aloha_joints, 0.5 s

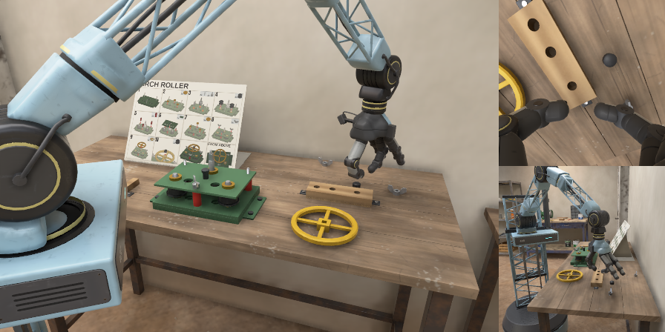R joints -15 48 7 82 -7 51 1, 794 256 81, 0 -1 -100, 92 40 -1, 32, tips 0 -29 158, 30 125 157, 0 26 160, -30 125 157. Torso joints 496. Base. Camera 244 -537 510, 24 88 -40, 96 -27 -1
[-0.263, 0.834, 0.120, 1.438, -0.126, 0.883, 0.017, 0.21, 0.000, -0.029, 0.158, 0.030, 0.125, 0.157, 0.000, 0.026, 0.160, -0.030, 0.125, 0.157, 0.496, 0.000, 0.000, 0.000]

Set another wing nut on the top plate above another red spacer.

[-0.205, 1.055, 0.195, 1.051, -0.207, 1.042, -0.346, 0.21, 0.000, -0.029, 0.157, 0.030, 0.124, 0.157, 0.000, 0.026, 0.160, -0.030, 0.125, 0.156, 0.496, 0.000, 0.000, 0.000]
